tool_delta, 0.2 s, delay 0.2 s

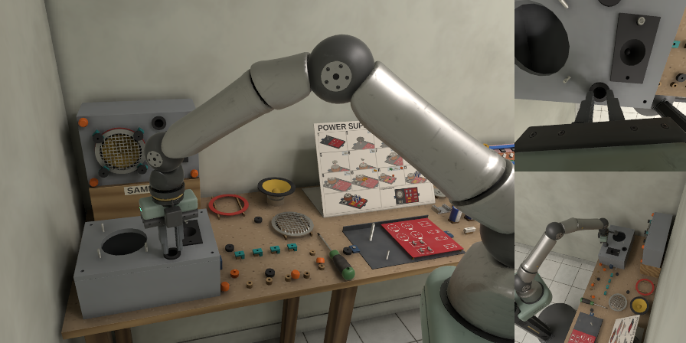R -167 526 672, 0 100 0, 90 0 43, 20. Base. Camera 670, 2 45 89, 100 -4 0

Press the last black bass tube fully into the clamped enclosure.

R500500515 B500500500
